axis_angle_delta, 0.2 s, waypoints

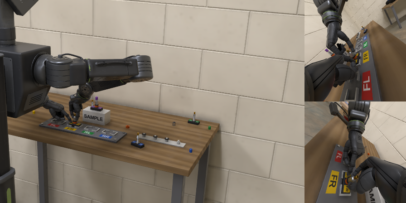R 402 -57 915, 0 0 -100, 46 89 0, 11, tips 13 23 104, 13 56 106, 5 37 62, -8 33 56, -18 33 50. L 390 16 877, 9 -20 -97, -41 88 -22, 0, tips 27 -65 79, 24 -93 102, 5 -34 54, -9 -32 49, -19 -31 46. Base. Camera -1048 -973 1567, 89 33 -31, 37 -93 5

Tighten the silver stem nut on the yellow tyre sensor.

right position: 0.1 0.0 0.0; rotation: -0.32 0.93 0.20 0.1; gripper: 0.3; thumb: 0.0 0.5 0.0; index: 0.0 -0.6 0.0; middle: 0.0 0.0 0.0; ring: 0.0 0.0 0.0; little: 0.0 0.0 0.0
left position: 0.0 0.1 -0.3; rotation: 0.95 0.30 0.08 0.9; thumb: 0.0 0.0 0.0; index: -0.1 0.6 0.2; middle: 0.0 0.1 0.0; ring: 0.0 0.0 0.0; little: 0.0 0.0 0.0
base: 0.0 0.0 0.0
